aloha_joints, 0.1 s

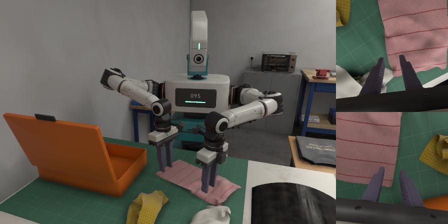R joints 117 27 -115 101 -68 70 7, 452 -91 62, 4 6 -100, 86 -51 0, 35. L joints 101 17 -100 65 -74 87 -74, 554 89 63, -4 -6 -100, -85 52 0, 35. Torso joints 404. Base. Camera 1317 96 629, -92 -19 -34, -19 98 -1
[1.764, 0.295, -1.747, 1.142, -1.283, 1.525, -1.297, 0.27, 2.050, 0.465, -2.015, 1.767, -1.192, 1.227, 0.119, 0.27, 0.404, 0.000, 0.000, 0.000]

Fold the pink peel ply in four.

[1.747, 0.279, -1.758, 1.120, -1.298, 1.513, -1.298, 0.24, 2.033, 0.476, -2.029, 1.779, -1.209, 1.215, 0.119, 0.24, 0.404, 0.000, 0.000, 0.000]
